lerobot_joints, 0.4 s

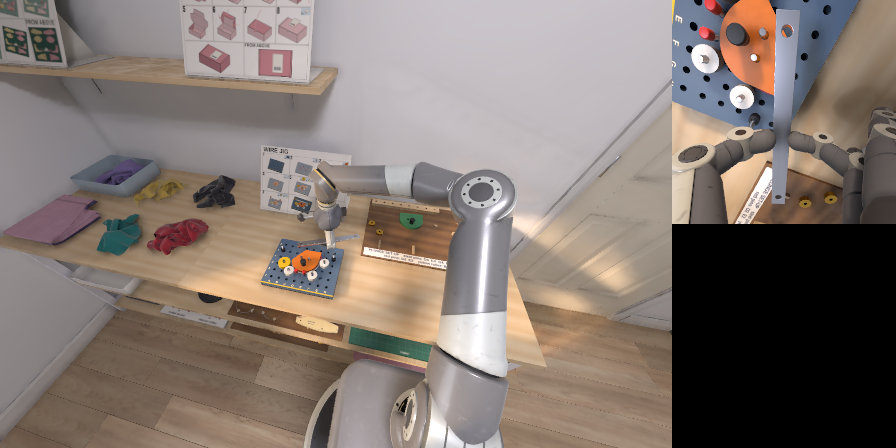R joints 11 56 69 93 -79 84 24, 550 319 96, 0 0 -100, 93 38 0, 12, tips 0 -21 158, 30 108 170, 0 14 160, -30 95 176. Torso joints 649. Base. Camera 19 174 758, 67 15 -72, 21 -98 0
{"j1.pos": 10.9, "j2.pos": 55.9, "j3.pos": 69.2, "j4.pos": 93.4, "j5.pos": -79.4, "j6.pos": 84.2, "j7.pos": 23.5, "grip.pos": 8, "thumb_x.pos": 0.0, "thumb_y.pos": -21.1, "thumb_z.pos": 158.2, "index_x.pos": 30.3, "index_y.pos": 107.8, "index_z.pos": 170.5, "middle_x.pos": 0.0, "middle_y.pos": 14.5, "middle_z.pos": 159.9, "ring_x.pos": -30.3, "ring_y.pos": 94.8, "ring_z.pos": 176.1, "t1.pos": 648.6, "forward.pos": 0.0, "left.pos": 0.0, "turn_left.pos": 0.0}

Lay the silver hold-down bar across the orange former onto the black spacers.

{"j1.pos": 1.4, "j2.pos": 57.0, "j3.pos": 67.4, "j4.pos": 90.4, "j5.pos": -79.2, "j6.pos": 84.1, "j7.pos": 49.9, "grip.pos": 0, "thumb_x.pos": 0.0, "thumb_y.pos": -15.3, "thumb_z.pos": 155.1, "index_x.pos": 30.3, "index_y.pos": 108.5, "index_z.pos": 170.2, "middle_x.pos": 0.0, "middle_y.pos": 6.5, "middle_z.pos": 155.8, "ring_x.pos": -30.3, "ring_y.pos": 94.7, "ring_z.pos": 176.2, "t1.pos": 648.1, "forward.pos": 0.0, "left.pos": 0.0, "turn_left.pos": 0.0}
